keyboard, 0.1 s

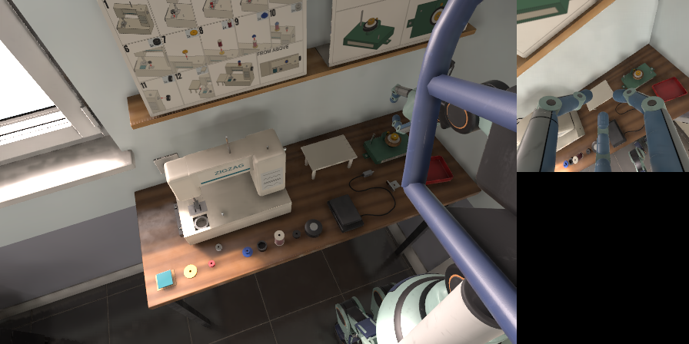R 318 574 547, -10 71 70, 63 59 -50, 36, tips 0 -26 146, 22 13 147, -22 13 147. Base. Camera 1740, -5 84 54, 100 6 0

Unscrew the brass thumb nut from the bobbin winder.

B 1 -11 0.0
